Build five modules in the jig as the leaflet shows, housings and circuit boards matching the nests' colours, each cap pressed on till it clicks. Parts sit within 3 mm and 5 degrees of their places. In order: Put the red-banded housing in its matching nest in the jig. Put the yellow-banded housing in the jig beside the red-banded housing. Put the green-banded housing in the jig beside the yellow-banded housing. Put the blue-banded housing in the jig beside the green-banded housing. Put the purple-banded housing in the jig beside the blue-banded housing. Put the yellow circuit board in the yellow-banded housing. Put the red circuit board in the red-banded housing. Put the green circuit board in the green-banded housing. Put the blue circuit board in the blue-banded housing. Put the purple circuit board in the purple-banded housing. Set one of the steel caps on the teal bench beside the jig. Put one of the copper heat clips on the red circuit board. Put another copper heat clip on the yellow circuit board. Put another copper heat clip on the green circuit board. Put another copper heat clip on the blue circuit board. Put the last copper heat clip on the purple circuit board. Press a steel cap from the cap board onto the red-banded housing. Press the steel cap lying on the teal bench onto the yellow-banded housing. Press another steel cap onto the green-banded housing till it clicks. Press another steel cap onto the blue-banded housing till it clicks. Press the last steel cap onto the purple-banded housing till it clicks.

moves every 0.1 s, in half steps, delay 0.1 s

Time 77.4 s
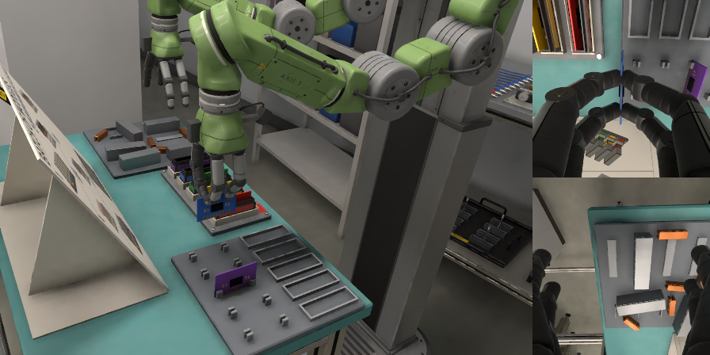C530 R450611530500600500554500416126t518426647i518574647m482574647r482426647e523568546 L488607423503600501552499415000t519505646i518494646m482495646r482506646e555567450

L472500627504498495500
L474500623
L474498623505500497500
L475498610505500497500
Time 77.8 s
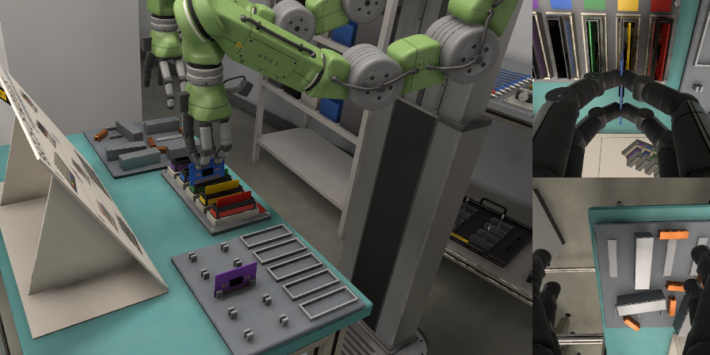C530 R450611530500600500554500416126t518426647i518574647m482574647r482426647e523568546 L481608451506600503553499415000t519505646i518494646m482495646r482506646e551567460

L481498590
L488504560503500498500
L497514528
L502518506
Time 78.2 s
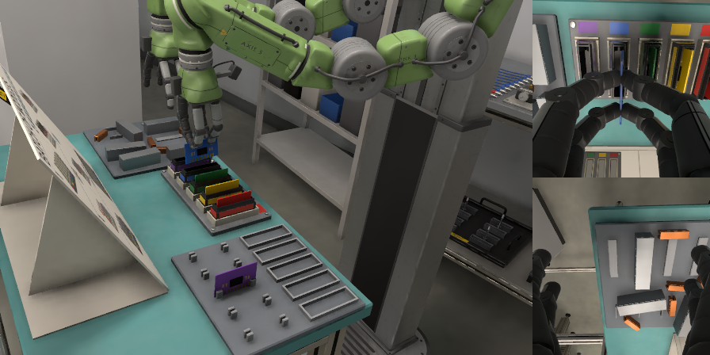C530 R450611531500600500554500416126t518426647i518574647m482574647r482426647e523568546 L478609465508600504553499415000t519505646i518494646m482495646r482506646e547567466

hold
L504500500
hold
L503498501
